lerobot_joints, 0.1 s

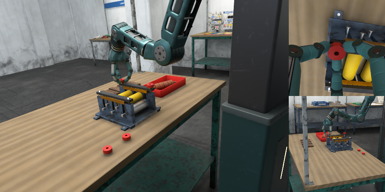R joints -8 18 96 -11 -75 -165, 535 46 134, 0 0 -100, -99 14 0, 24, tips 0 -21 151, 18 10 151, -17 10 151. Torso joints 823. Base. Camera -323 510 411, 77 -53 -36, -59 -80 -9
{"j1.pos": -8.2, "j2.pos": 17.5, "j3.pos": 96.1, "j4.pos": -10.7, "j5.pos": -75.2, "j6.pos": -164.8, "grip.pos": 16, "thumb_x.pos": 0.0, "thumb_y.pos": -21.2, "thumb_z.pos": 150.9, "index_x.pos": 17.5, "index_y.pos": 10.1, "index_z.pos": 150.8, "middle_x.pos": -17.0, "middle_y.pos": 9.8, "middle_z.pos": 150.7, "t1.pos": 822.9, "forward.pos": 0.0, "left.pos": 0.0, "turn_left.pos": 0.0}

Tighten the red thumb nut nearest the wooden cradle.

{"j1.pos": -8.7, "j2.pos": 18.0, "j3.pos": 95.4, "j4.pos": -13.2, "j5.pos": -75.8, "j6.pos": -161.1, "grip.pos": 6, "thumb_x.pos": 0.0, "thumb_y.pos": 7.8, "thumb_z.pos": 133.3, "index_x.pos": -17.8, "index_y.pos": -10.5, "index_z.pos": 122.2, "middle_x.pos": 17.4, "middle_y.pos": -9.9, "middle_z.pos": 122.2, "t1.pos": 823.0, "forward.pos": 0.1, "left.pos": 0.0, "turn_left.pos": 0.0}
